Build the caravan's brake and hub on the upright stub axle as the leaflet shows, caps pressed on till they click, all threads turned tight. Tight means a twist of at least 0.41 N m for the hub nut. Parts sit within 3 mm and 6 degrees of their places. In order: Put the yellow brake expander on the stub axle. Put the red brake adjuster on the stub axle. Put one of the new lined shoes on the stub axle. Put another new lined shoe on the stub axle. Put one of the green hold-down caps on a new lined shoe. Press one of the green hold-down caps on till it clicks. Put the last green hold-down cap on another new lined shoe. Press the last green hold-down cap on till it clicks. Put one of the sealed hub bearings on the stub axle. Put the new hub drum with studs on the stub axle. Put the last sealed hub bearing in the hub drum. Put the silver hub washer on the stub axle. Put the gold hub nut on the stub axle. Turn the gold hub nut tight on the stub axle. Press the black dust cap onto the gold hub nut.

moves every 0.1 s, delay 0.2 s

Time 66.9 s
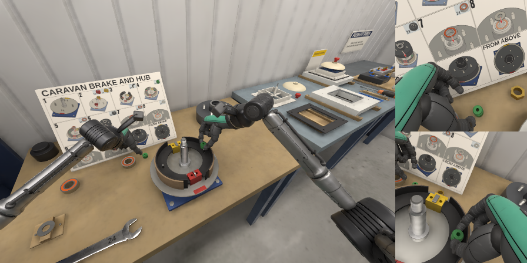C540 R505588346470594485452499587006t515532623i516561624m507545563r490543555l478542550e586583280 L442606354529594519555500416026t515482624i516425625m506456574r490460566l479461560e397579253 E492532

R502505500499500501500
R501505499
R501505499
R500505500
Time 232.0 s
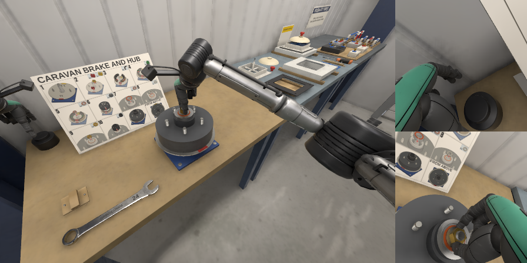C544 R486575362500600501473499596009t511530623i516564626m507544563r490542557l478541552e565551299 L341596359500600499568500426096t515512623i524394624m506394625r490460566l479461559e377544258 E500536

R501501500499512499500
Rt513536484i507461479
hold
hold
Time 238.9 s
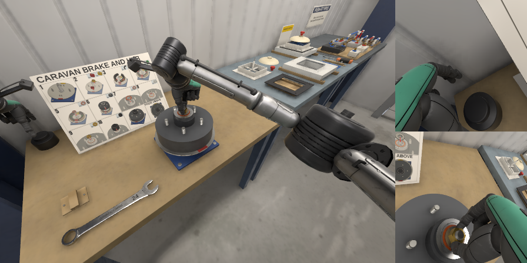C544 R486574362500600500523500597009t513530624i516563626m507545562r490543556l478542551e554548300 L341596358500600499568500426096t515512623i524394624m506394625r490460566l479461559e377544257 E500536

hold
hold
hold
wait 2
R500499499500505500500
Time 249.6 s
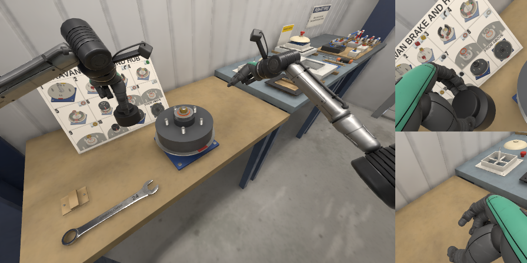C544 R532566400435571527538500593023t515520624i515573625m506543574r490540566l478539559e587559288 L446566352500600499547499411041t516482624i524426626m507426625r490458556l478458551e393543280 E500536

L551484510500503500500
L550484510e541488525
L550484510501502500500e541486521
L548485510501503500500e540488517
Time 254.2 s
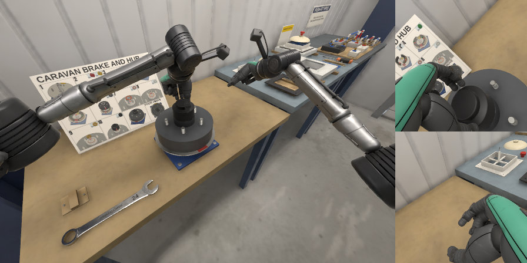C544 R533566400435571527538500593023t515520624i515573625m506543574r490540566l478539559e587559289 L485570361503600503540502408064t515493624i523414626m506413625r490459563l478461557e421543296 E500536

L495471499501500499500l500500502
L480470501503500494500r500501501
L462477503504500489500
L449486505505501485500
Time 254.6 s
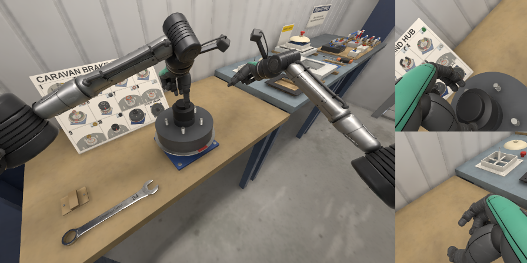C544 R532567400434571527538500593023t515520624i515573625m506543574r490540566l478539559e587559288 L485564361503600504540502408063t515492624i523415625m506414625r490459565l479461559e421541297 E500536

L444492506506501483500e445511467
L442495506507500482500e447510461
L443495506507500483500e453509458
L444494506507500483500
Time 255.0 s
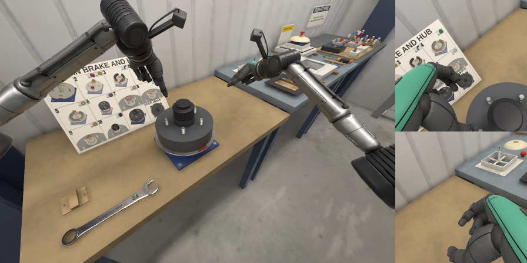C544 R533566400434571527538500593023t515520624i515573625m506543574r490540566l478539559e587559288 L466557363523597511540501408063t515492624i523415626m506414625r490460566l478461560e402544287 E500536

L444495507507500483500
L443496507507500482500
L444496507506500483500
L451496506506500485500
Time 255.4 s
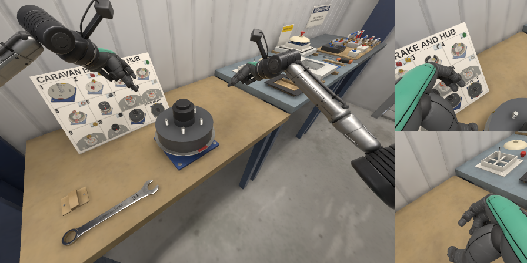C544 R533566400434571527538500593023t515520624i515573625m506543574r490540566l478539559e587559289 L443555366546586521540501408063t515492624i523415626m506414625r490460566l478461560e384547269 E500536

L462496505505500489500
L479498503503500494500
hold
hold
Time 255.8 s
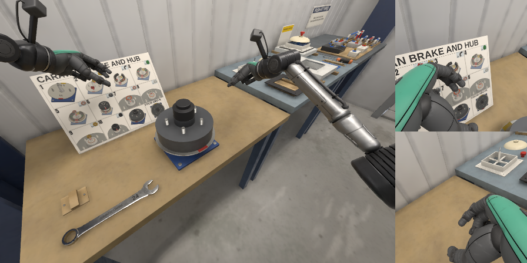C544 R533566400435571527538500593023t515520624i515573625m506543574r490540566l478539559e587559289 L423553369564572527539500408063t515492624i523415626m506414625r490460566l478461560e377547256 E500536

hold
hold
hold
hold
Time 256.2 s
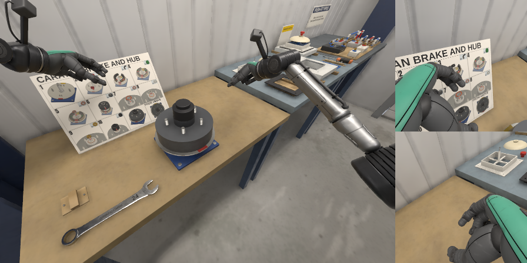C544 R532567400435571527538500593023t515520624i515573625m506543574r490540566l478539559e587559289 L422553369565571528539500408063t515492624i523415626m506414625r490460566l478461560e377547256 E500536

L501500499
hold
hold
hold
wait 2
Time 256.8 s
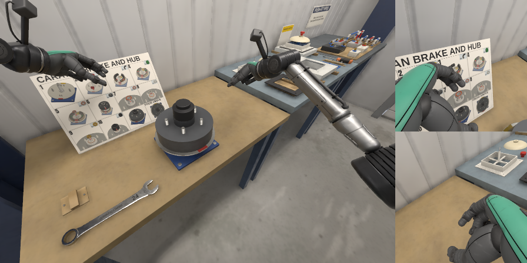C544 R532567400435571527538500593023t515520624i515573625m506543574r490540566l478539559e587559289 L422553369565571528539500408063t515492624i523415626m506414625r490460566l478461560e377547255 E500536

hold
hold
hold
hold
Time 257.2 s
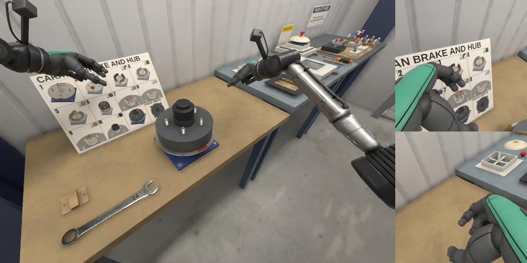C544 R532567400435571527538500593023t515520624i515573625m506543574r490540566l478539559e587559289 L422553369565571528539500408063t515492624i523415626m506414625r490460566l478461560e377547255 E500536

hold
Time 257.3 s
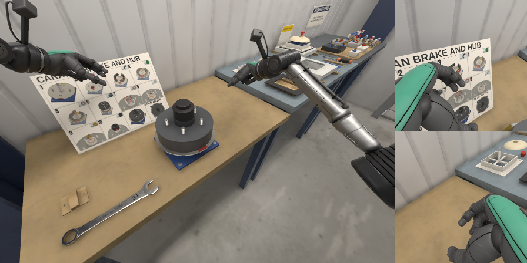C544 R532567400435571527538500593023t515520624i515573625m506543574r490540566l478539559e587559289 L422553369565571528539500408063t515492624i523415626m506414625r490460566l478461560e377547255 E500536

hold
hold
hold
hold
hold
hold
hold
L500500500
done
